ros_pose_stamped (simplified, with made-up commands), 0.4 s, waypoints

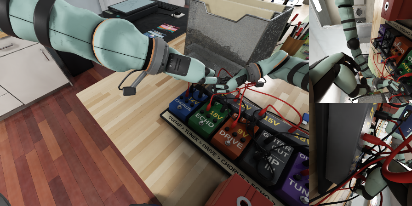R 633 -63 86, 36 80 -48, -91 41 0, 1, tips 13 30 90, 17 48 92, 5 38 52. L 459 1 260, 66 -38 -65, 34 92 -20, 12, tips 14 -23 90, 14 -57 91, 5 -37 62. Base. Head 16 38. Camera 193 25 481, 59 22 -78, 27 -96 -6
right_pose: {position: {x: 0.6335, y: -0.0626, z: 0.0857}, orientation: {x: -0.469, y: 0.721, z: 0.277, w: 0.428}}
right_gripper: {position: 0.0005}
right_thumb: {thumb_x: 0.0131, thumb_y: 0.0297, thumb_z: 0.0897}
right_index: {index_x: 0.0175, index_y: 0.0478, index_z: 0.0919}
right_middle: {middle_x: 0.0052, middle_y: 0.0378, middle_z: 0.0524}
left_pose: {position: {x: 0.4593, y: 0.0014, z: 0.2596}, orientation: {x: 0.120, y: 0.900, z: -0.160, w: 0.387}}
left_gripper: {position: 0.0116}
left_thumb: {thumb_x: 0.0142, thumb_y: -0.0227, thumb_z: 0.0899}
left_index: {index_x: 0.0143, index_y: -0.0568, index_z: 0.0914}
left_middle: {middle_x: 0.0054, middle_y: -0.0369, middle_z: 0.0622}
base: {forward: 0.0000, left: 0.0000, turn_left: 0.000}
head: {pan: 0.281, tilt: 0.668}

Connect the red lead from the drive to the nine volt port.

right_pose: {position: {x: 0.6370, y: -0.0670, z: 0.0763}, orientation: {x: -0.470, y: 0.721, z: 0.276, w: 0.429}}
right_gripper: {position: 0.0000}
right_thumb: {thumb_x: 0.0180, thumb_y: 0.0537, thumb_z: 0.0726}
right_index: {index_x: 0.0206, index_y: 0.0243, index_z: 0.0719}
right_middle: {middle_x: 0.0052, middle_y: 0.0368, middle_z: 0.0532}
left_pose: {position: {x: 0.4613, y: 0.0002, z: 0.2595}, orientation: {x: 0.120, y: 0.901, z: -0.159, w: 0.386}}
left_gripper: {position: 0.0118}
left_thumb: {thumb_x: 0.0142, thumb_y: -0.0225, thumb_z: 0.0900}
left_index: {index_x: 0.0145, index_y: -0.0572, index_z: 0.0916}
left_middle: {middle_x: 0.0054, middle_y: -0.0370, middle_z: 0.0624}
base: {forward: 0.0010, left: 0.0003, turn_left: 0.000}
head: {pan: 0.279, tilt: 0.668}
